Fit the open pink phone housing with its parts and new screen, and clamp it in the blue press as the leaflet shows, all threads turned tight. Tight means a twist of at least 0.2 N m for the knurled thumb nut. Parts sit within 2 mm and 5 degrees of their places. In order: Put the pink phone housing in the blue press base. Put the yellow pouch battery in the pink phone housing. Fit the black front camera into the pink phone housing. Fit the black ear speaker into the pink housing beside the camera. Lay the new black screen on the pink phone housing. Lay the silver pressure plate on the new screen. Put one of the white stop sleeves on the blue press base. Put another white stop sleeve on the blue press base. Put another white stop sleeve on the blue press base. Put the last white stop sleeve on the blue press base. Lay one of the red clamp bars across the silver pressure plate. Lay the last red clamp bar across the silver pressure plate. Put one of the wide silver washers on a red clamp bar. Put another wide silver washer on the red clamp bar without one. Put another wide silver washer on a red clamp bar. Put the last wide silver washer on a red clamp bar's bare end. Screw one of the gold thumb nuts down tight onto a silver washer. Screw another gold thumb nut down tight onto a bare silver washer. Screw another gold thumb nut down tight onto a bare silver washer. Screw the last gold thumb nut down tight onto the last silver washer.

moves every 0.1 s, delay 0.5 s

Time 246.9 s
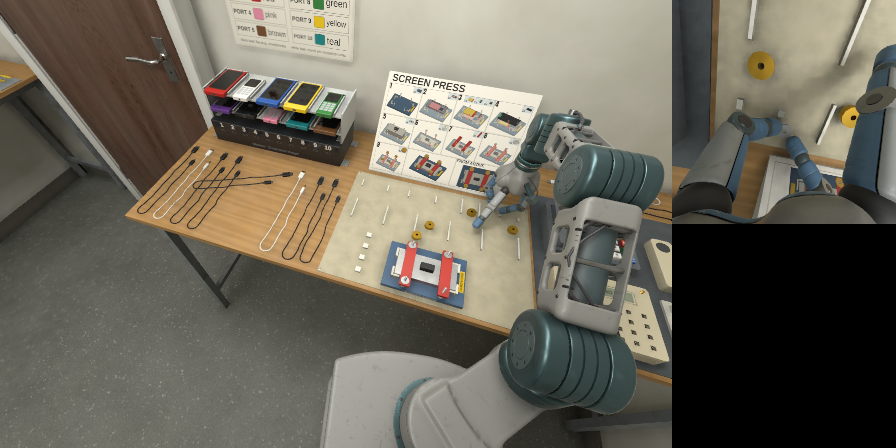C554 R624670393500600500435500576014t500484657i624500638m500517657r376500638e602581328

Rt500505500m500495500
Rt500505500m500495500
Rt500501499m500498499
Rt500504497i498500501m500494496r502500502
Rt500506496i494500505m500490494r505500505
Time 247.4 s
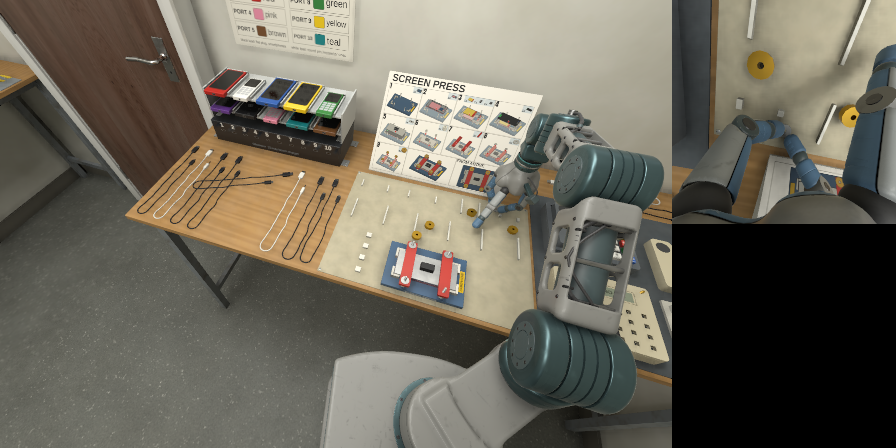C554 R624670393500600500435500576006t500488657i624500638m500513658r376500638e602581328

Ri493500506r507500506
Ri493500505r507500505
Ri493500505r507500505
Ri493500505r507500505
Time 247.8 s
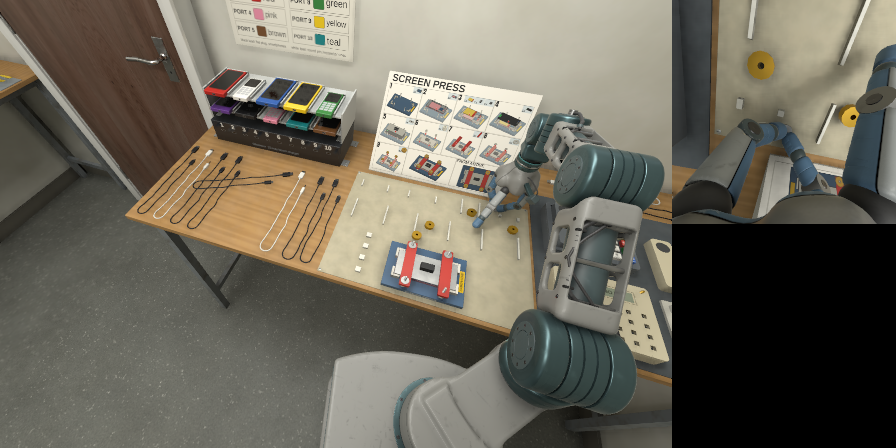C554 R624670393500600500435500576000t500492658i624500638m500510658r376500638e602581328

Ri493500505r507500505
R500498499i493500505r507500505
R499492499i493500504r507500505
R497484496500502500500i493500504r507500504
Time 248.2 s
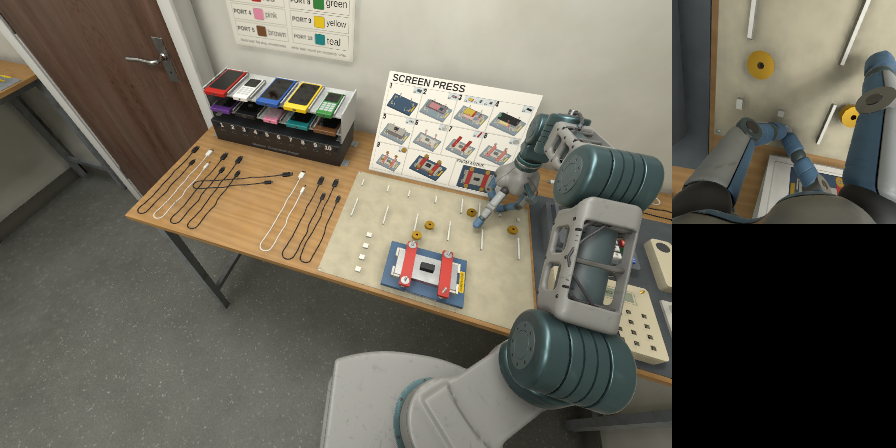C554 R624670393500600500435500576000t500492657i616500644m500510658r383500644e602581328

R493479491500503500500i492500504r508500504
R487477484500507500500e494482481
R481476477500513500500i494500503r506500503e492478474
R475477470500519500500
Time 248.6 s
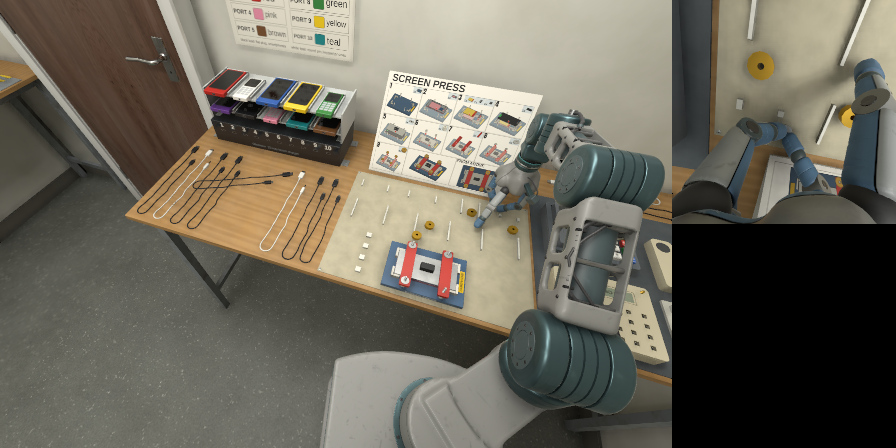C554 R624670392500600500435500576000t500492657i608500650m500510658r391500650e602581328

R469479462500525501500
R464482456499530501500
R461484452499535501500
R458488450499537501500
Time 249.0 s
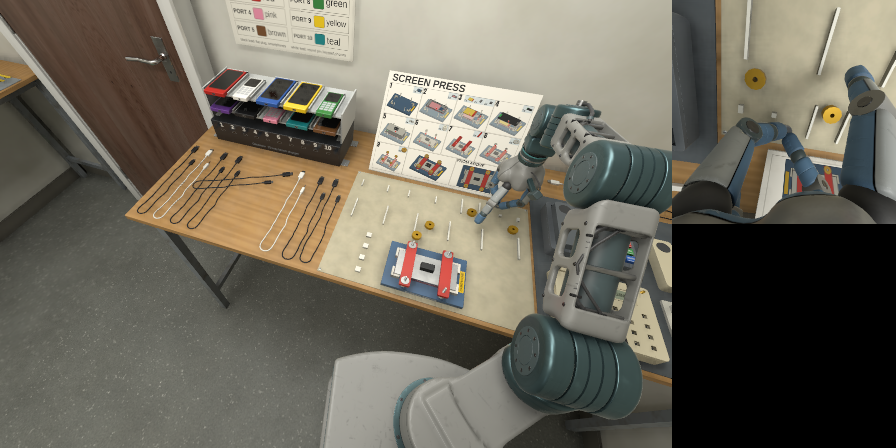C554 R620661388500600501441500581000t500492657i601500654m500510658r399500654e600575323

R457491448499538501500
R457494447499538501500
R457496447499539501500
R457498448499538501500
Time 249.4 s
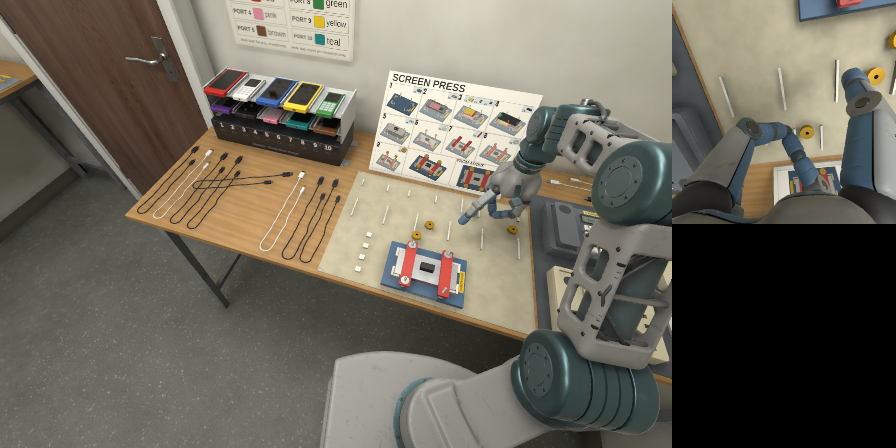C554 R606653372501600501475499597000t500492657i598500655m500510658r402500656e594563308

R458501449499537502500
R461504453499533502500
R466506459499527501500
R474507469499518501500
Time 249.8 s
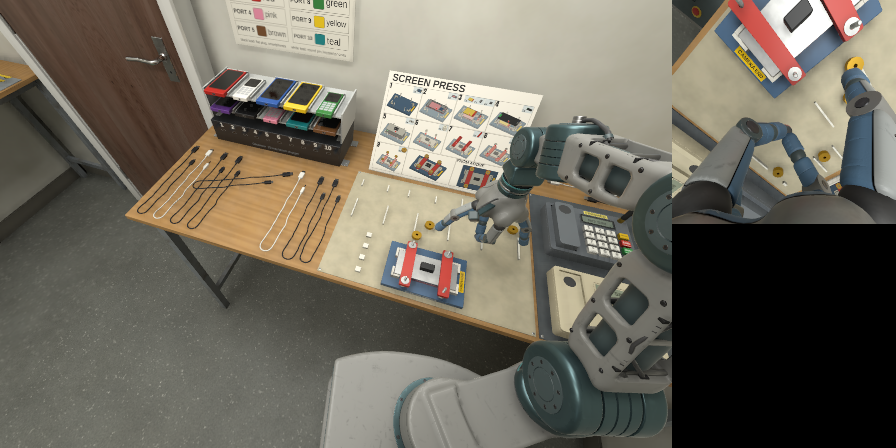C554 R589650350501600501529499596000t500492657i598500655m500510658r402500656e588553288

R482509479499510501500
R490508488499504501500
hold
R499501499
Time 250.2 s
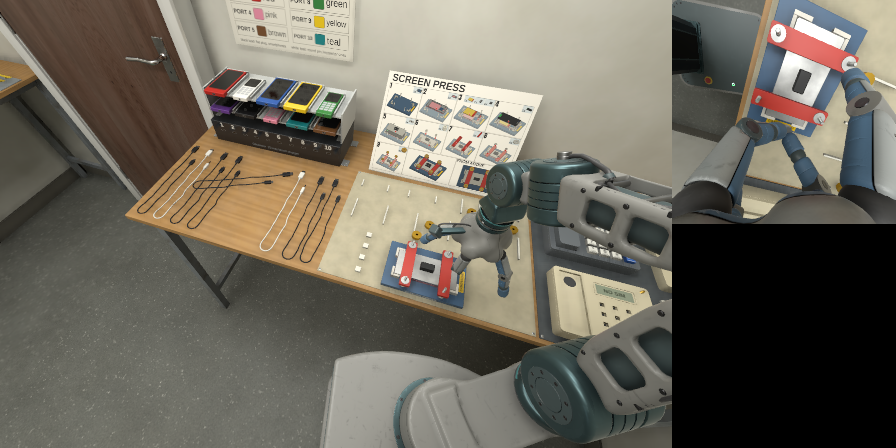C554 R572650330501600501572499569000t500492657i598500655m500510658r402500656e586549270

hold
hold
R500503500
R500505499
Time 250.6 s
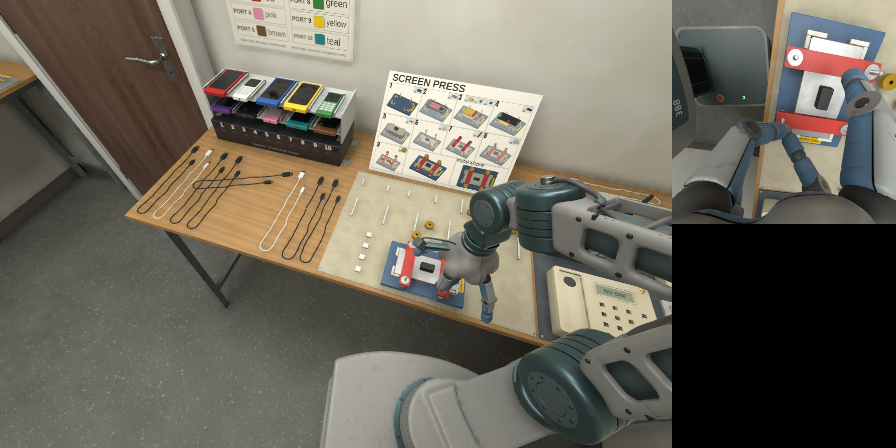C554 R566653322501600501581499559000t500492657i598500655m500510658r402500656e587549265

R500506499
R499506500
R500506500
R500505500
R500503500e496502501
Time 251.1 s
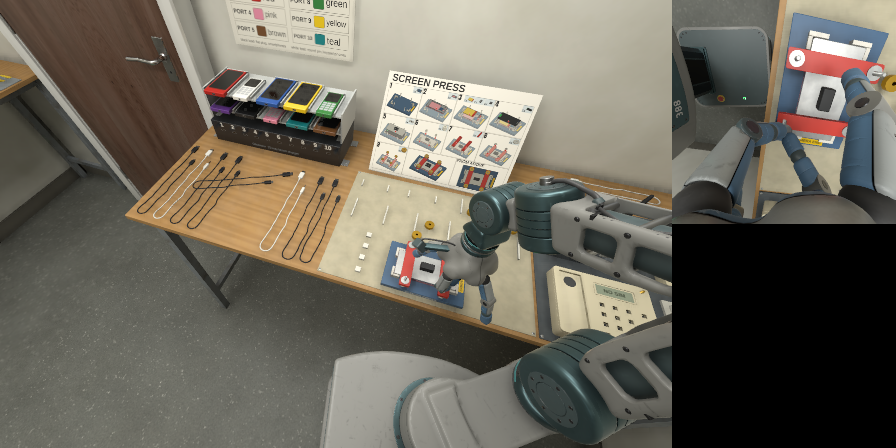C554 R566654322500600500581500559000t500492657i598500655m500510658r402500656e587549266

R500503500
R500502499
R500501501500500501500
hold
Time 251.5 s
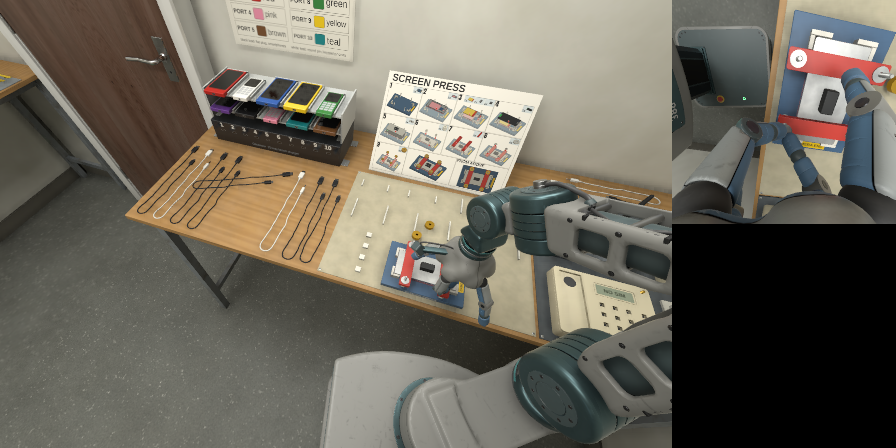C554 R566657322500600500581500559000t500492657i598500655m500510658r402500656e587549267

hold
R499500500
Rt500504497i502500499m500492495r498500499
Rt500499498i512500494m500498497r488500493
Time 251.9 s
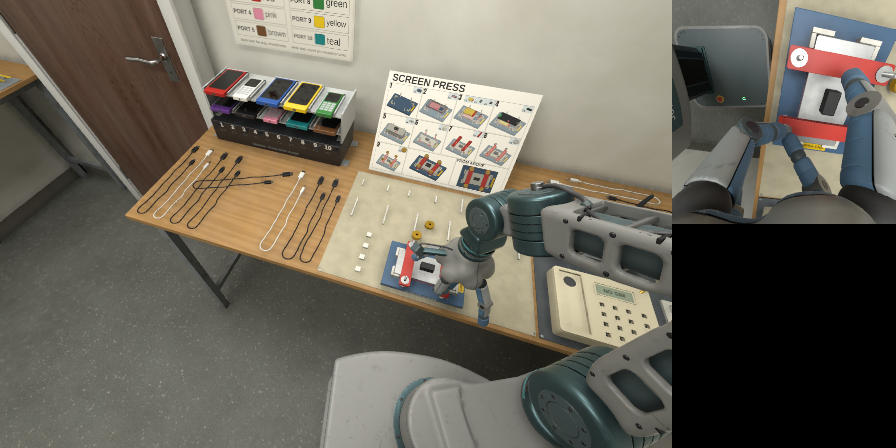C554 R566658322500600500581500559000t500492657i598500655m500510658r402500656e586549267

Rt500493500i518500489m500504499r485500491
R500500500t500491501i520500487m500507500r480500487
Ri516500488m500508501r483500488
Rm500505501r488500491
R500498500i506500495m500502500r493500494
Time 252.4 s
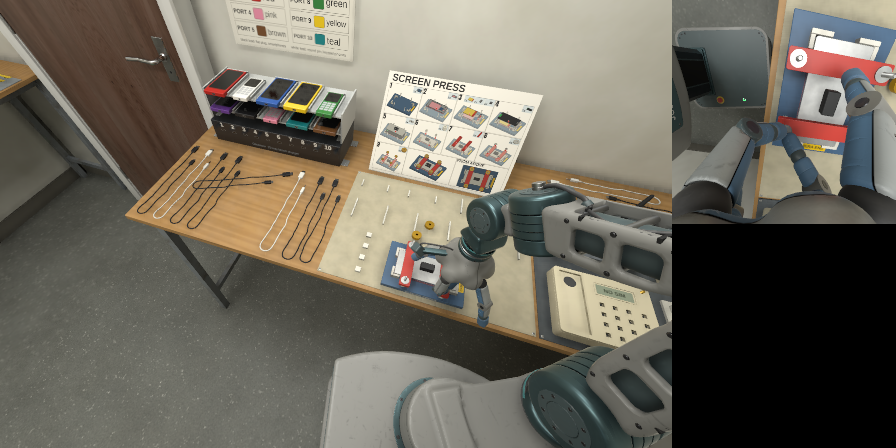C554 R566658322499600500581500559000t500492657i598500655m500510658r402500656e585549268

R500495500
R500491500
R500488500
R500490500
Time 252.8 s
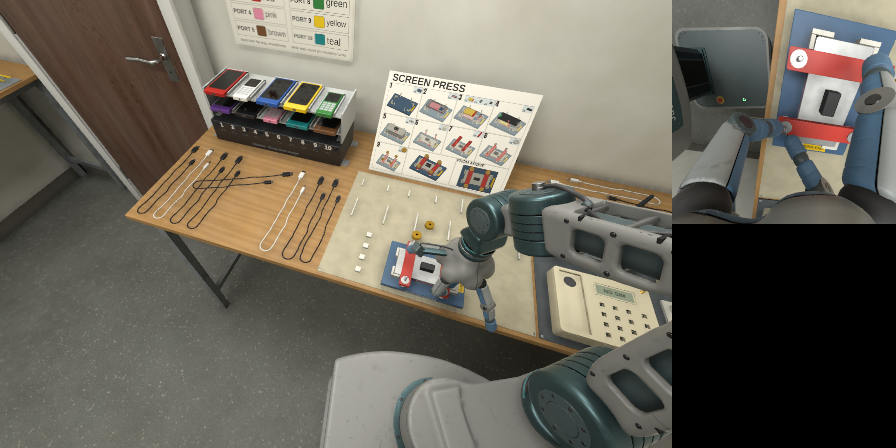C554 R566658322499600500581500559013t500484657i618500643m500516657r383500644e586549268

R500495500
hold
hold
Rt500496502i499500501m500503502r502500502
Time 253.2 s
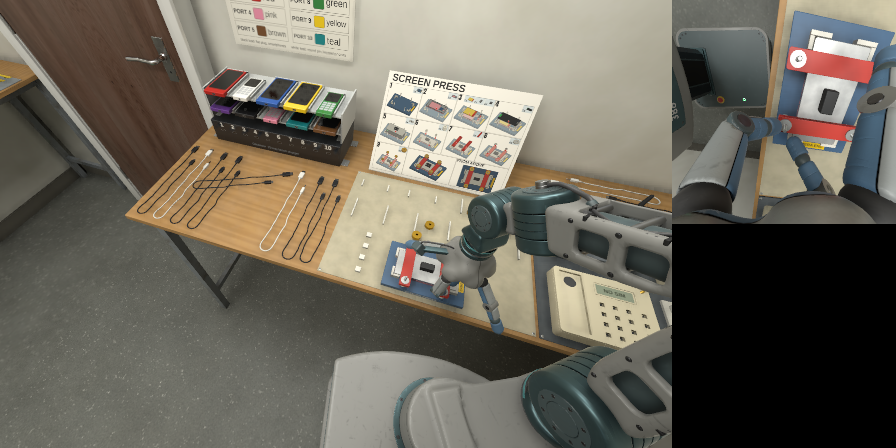C554 R566656322499600500581500559016t500483657i624500638m500517657r376500638e586549266

Rt500478506i492500507m500522507r508500507
Rt500451507i481500514m500549507r519500514
Rt500440501i474500517m500566500r526500517
Rt500448494i476500513m500557494r524500513
